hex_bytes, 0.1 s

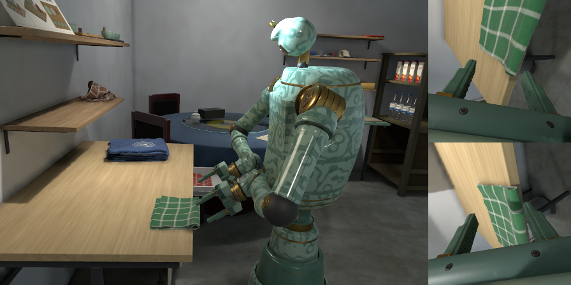R -7 533 1254, -83 56 -3, 56 83 0, 68. L -6 534 1048, -83 56 -2, 56 83 2, 68. Base. Camera 1397, 1 26 97, 100 -5 0

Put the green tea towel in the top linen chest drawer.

80486683B8788027FD6468008648348807FC804653800800800
